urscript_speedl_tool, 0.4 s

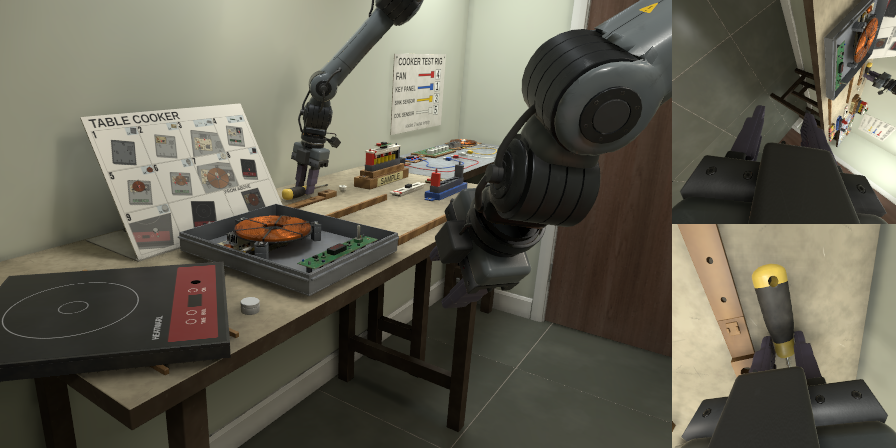R -82 369 1496, -17 98 5, -81 -17 56, 27. L 136 246 580, -17 71 69, -17 -71 69, 48. Base. Camera 1195, 0 30 95, 100 -2 0

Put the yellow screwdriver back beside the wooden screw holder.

speedl(in_tool([-0.001, -0.002, 0.012, 0.00, 0.00, 0.00]), a=5) # right
rq_move(255) # right
speedl(in_tool([0.000, 0.000, 0.000, 0.00, 0.00, 0.00]), a=5) # left
rq_move(124) # left
set_base([0.000, 0.000, 0.000])
